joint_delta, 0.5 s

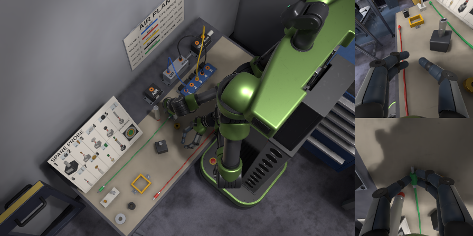R joints -58 24 52 140 60 75, 418 211 26, 0 0 -100, -100 1 0, 8, tips 0 -13 144, 12 12 146, -12 12 146. L joints -48 -32 103 124 78 21, 246 296 79, 3 87 -50, 92 -21 -32, 20, tips 0 19 145, 12 -18 146, -12 -18 147. Torso joints 737. Base. Camera -107 697 1862, 25 -25 -94, -75 -66 -2

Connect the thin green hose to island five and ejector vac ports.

R499488557516537468492t500522489i500482492m500482492 L500500500500500500501t500500500i500500500m500500500 B500500500
